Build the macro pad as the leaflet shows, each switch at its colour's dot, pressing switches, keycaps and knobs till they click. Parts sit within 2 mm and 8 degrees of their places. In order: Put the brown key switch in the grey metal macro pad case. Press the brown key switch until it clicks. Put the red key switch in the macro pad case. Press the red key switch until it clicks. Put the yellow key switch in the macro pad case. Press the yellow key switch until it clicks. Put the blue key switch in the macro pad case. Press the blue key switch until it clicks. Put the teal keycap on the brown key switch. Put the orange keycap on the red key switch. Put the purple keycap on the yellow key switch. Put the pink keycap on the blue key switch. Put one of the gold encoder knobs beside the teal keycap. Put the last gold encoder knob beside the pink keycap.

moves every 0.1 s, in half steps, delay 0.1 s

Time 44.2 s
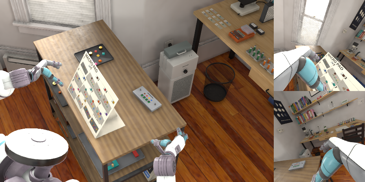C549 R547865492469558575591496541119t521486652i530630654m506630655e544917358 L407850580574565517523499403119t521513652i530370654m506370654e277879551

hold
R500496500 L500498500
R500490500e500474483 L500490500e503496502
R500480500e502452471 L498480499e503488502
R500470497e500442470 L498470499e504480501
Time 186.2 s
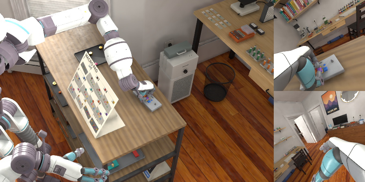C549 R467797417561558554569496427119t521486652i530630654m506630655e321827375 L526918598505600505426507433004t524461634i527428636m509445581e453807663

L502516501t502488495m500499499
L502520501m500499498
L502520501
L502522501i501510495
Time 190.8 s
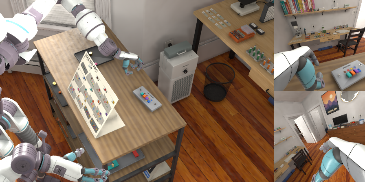C549 R467797417561558554569496427119t521486652i530630654m506630655e321827375 L507903638527590467416506447014t524466633i526417635m509446592e389804708

L421508589506512485500
L419508582512512487500
L415508577516514489500
L413506570519514494500
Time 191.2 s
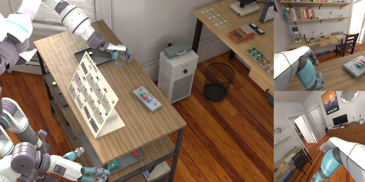C549 R467797417561558554569496427119t521486652i530630654m506630655e321827375 L491904657535588467412518456014t524466633i526417635m509446592e362805712

L409506565526512502500
L408508554531510508500
L409510542533510512500
L406514532534510515500
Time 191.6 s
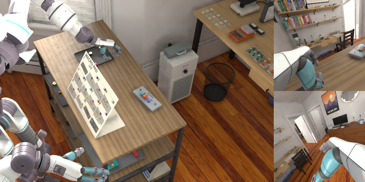C549 R467797417561558554569496427119t521486652i530630654m506630655e321827375 L472905671533592480409525468014t524466633i526417635m509446592e342800712

L400520523530510517500
L402528512524510518500
L409538502516508515500
L431544496510506510500
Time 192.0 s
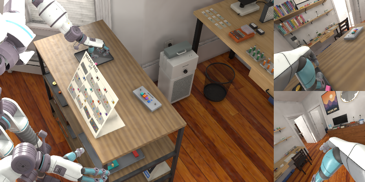C549 R467797417561558554569496427119t521486652i530630654m506630655e321827375 L453909677523597497405522479014t524466633i526417635m509446592e333788710

L456544495504504505500
L481536496
L494524498
L498512499
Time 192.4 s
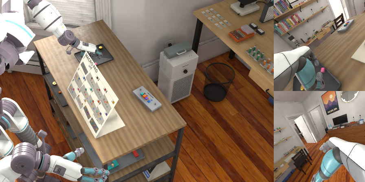C549 R467797417561558554569496427119t521486652i530630654m506630655e321827375 L440917677518598503403518484014t524466633i526417635m509446592e330791709

hold
hold
L500500500
hold
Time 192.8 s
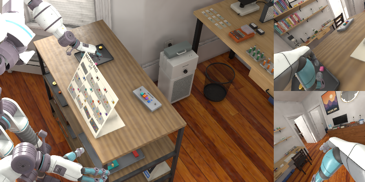C549 R467797417561558554569496427119t521486652i530630654m506630655e321827375 L440920676517598503403517484014t524466633i526417635m509446592e330792709

hold
L510500500t500498500i500503501
L521502498t500494500i500506501
L526510499t500491500
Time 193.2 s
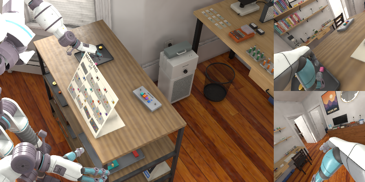C549 R467797417561558554569496427119t521486652i530630654m506630655e321827375 L441920676517598502403517484013t524465633i526419636m509446592e331792710

L524516501t500492500i501506500
L516518499t500504499i500502499
L504516501t500503499i500503498m500500498
Lt500502500i500503500m500500501
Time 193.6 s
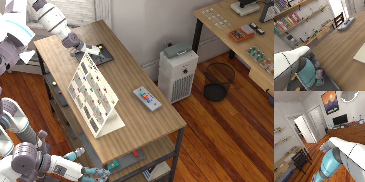C549 R467797417561558554569496427119t521486652i530630654m506630655e321827375 L445923676517599502403517484004t524460632i527425635m509446592e337794711

L497506500t500500502m500500501
L500506500t500498502
L499508502t500501501i500501499
L494506505t500500501i500503499m500500498
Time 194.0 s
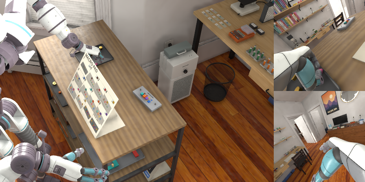C549 R467797417561558554569496427119t521486652i530630654m506630655e321827375 L445923676517599502403517484000t524457631i527428636m509446593e337795711

L486506512t500500501i500503499m500501496
L480506517t500500501
L476506519t500500501m500500496
L477504518i500501500m500500496
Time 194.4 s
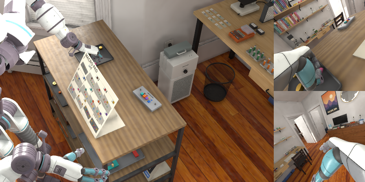C549 R467797417561558554569496427119t521486652i530630654m506630655e321827375 L442924678517598502403517484000t525455631i527430634m509447589e334795710

L482504514500502500500
L491502508502504501500t500503501i500497500m500501500
L496496502500506503500t499507502i499492501m500500503
L497488500501512506500t499509503i498489502m500499507
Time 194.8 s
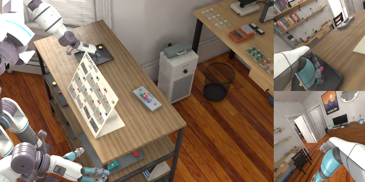C549 R467797417561558554569496427119t521486652i530630654m506630655e321827375 L439923681517599503402517486000t525456631i527429634m509447586e330794709

L496480502500518507500t500507501i499492501
L493480502498522509500t500504500
L490486503498522509500
L492494504500520507500
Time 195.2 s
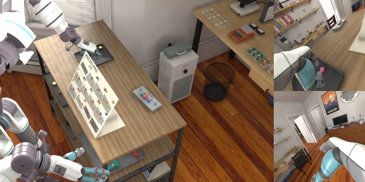C549 R467797417561558554569496427119t521486652i530630654m506630655e321827375 L438920681512599500401512499011t524464633i526419635m509446593e332786709

L495498504500516507500
L497500500501512506500
L500502500500508503500
hold
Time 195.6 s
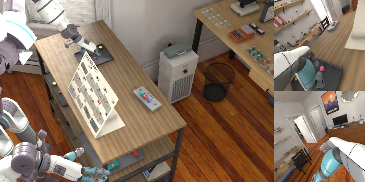C549 R467797417561558554569496427119t521486652i530630654m506630655e321827375 L436919681508600500401508509012t524465633i526419635m509446593e336781709

hold
hold
hold
hold
L511500496500500497500
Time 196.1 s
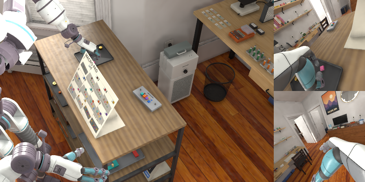C549 R467797417561558554569496427119t521486652i530630654m506630655e321827375 L436920681507600499401507511012t524465633i526419635m509446593e337781709

L519504492499500492500
L520516490499502492500
L513524492499502492500t500498500i500502500
L508524496t500495500i500505500
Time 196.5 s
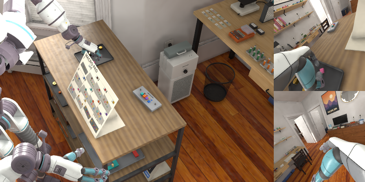C549 R467797417561558554569496427119t521486652i530630654m506630655e321827375 L439920680511599499401511511012t524465633i526419635m509446593e335786710

L503518500
L501510498i501505500
Li501505500
L500500500t500498500i501505500
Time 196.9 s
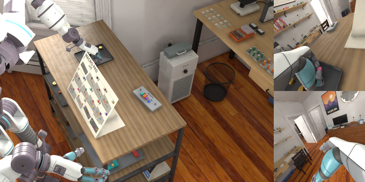C549 R467797417561558554569496427119t521486652i530630654m506630655e321827375 L441925679513599498402514511005t524460633i526424635m509446593e333792710

Lt500502500i500501500
Lt500499499i500502499m500500499
Lt500498499i500502498m500501496
Lt500497499
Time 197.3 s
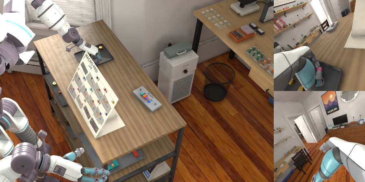C549 R467797417561558554569496427119t521486652i530630654m506630655e321827375 L441925679513599498402514511004t524461633i527427636m509446593e333792710

Lt500496499i500504499m500500496
Lm500500496
Lm500500496
Li501504498m500500496
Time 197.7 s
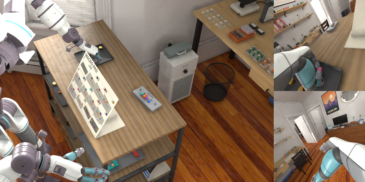C549 R467797417561558554569496427119t521486652i530630654m506630655e321827375 L441925679513599498402514511003t524460633i527427636m509446587e333792710

hold
L500500500m500499497
L500490500
L503476500
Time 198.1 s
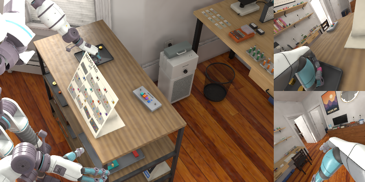C549 R467797417561558554569496427119t521486652i530630654m506630655e321827375 L441925679513599498402514511003t524460633i527427636m509446583e333792710

L510454497
L524440495498498499500
L551440485494494495500
L577450477488490493500
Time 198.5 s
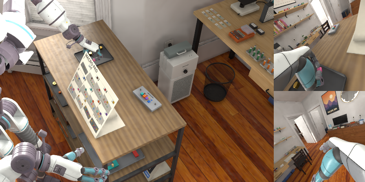C549 R467797417561558554569496427119t521486652i530630654m506630655e321827375 L443916679514599498402514511004t524460633i527427636m509445582e335785710

L591464465480486493500
L591476458474484491500
L583484452468484489500
L575488449466486492500
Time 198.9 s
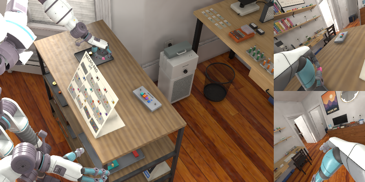C549 R467797417561558554569496427119t521486652i530630654m506630655e321827375 L461908671519597486402519499004t524460633i527427636m509445582e343787711

L571490445465486497500
L574492441467484501500
L577492433471482506500e583516502
L578492426476480512500e607500497
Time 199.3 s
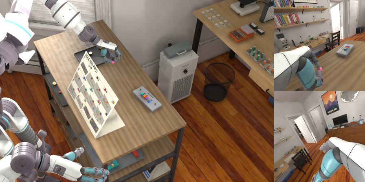C549 R467797417561558554569496427119t521486652i530630654m506630655e321827375 L475906661524591467403520485004t524460633i527427636m509445582e352798713

L579492421484480515500
L577490417490480517500
L572494414493480520500
L570494413496480519500
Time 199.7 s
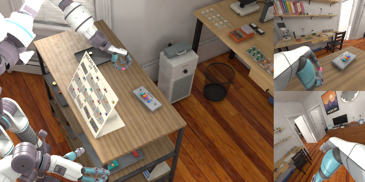C549 R467797417561558554569496427119t521486652i530630654m506630655e321827375 L493904642520587456406506467004t524460633i527427636m509445582e375797711

L570494413506478519500
L567496413518478519500
L561496415528480516500
L554496421533482512500
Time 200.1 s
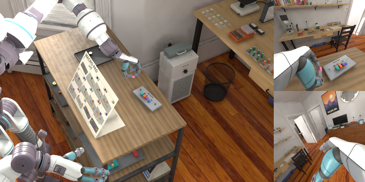C549 R467797417561558554569496427119t521486652i530630654m506630655e321827375 L507903624514591461412494453004t524460633i527427636m509445582e399804705

L548498426536484509500e628530428
L547500427535484506500e628528416
L551504425538484503500e630528402
L553512422536484502500e625530389
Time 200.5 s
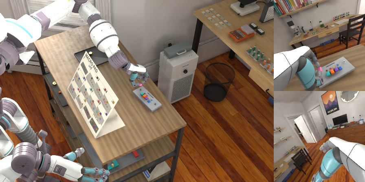C549 R467797417561558554569496427119t521486652i530630654m506630655e321827375 L517903610510598485419499442004t524460633i527427636m509445582e426810690

L551530425530486500500e611534388
L549538434522488497500e588534399
L530550463514492498500e555532429
L515542486
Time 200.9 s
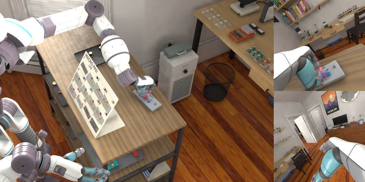C549 R467798417561558554569496427119t521486652i530630654m506630655e321827375 L528908595510599506425511435004t524460633i527427636m509445582e448817668

L504528501
L499518504501500498500
L499508502
hold
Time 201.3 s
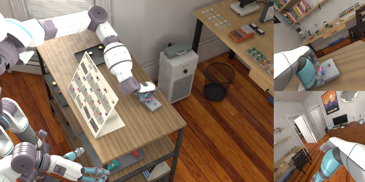C549 R467797417561558554569496427119t521486652i530630654m506630655e321827375 L530915594510599509426514434004t524460633i527427636m509445582e451821663

L501502498
hold
hold
hold
